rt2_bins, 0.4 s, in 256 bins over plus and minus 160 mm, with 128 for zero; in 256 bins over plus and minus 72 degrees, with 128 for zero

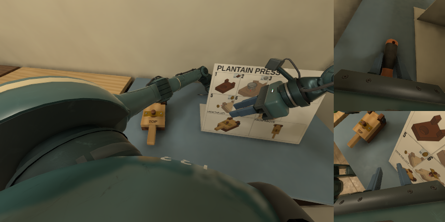R 435 48 188, -6 60 -80, 100 7 -2, 38. L 712 154 19, 42 -64 -64, -85 -53 -2, 33. Base. Head 42 48. Camera 88 53 466, 50 45 -74, 67 -74 0

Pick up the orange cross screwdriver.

0 128 128 128 128 128 128 167 128 127 150 128 128 128 212 128 128 128 128 128
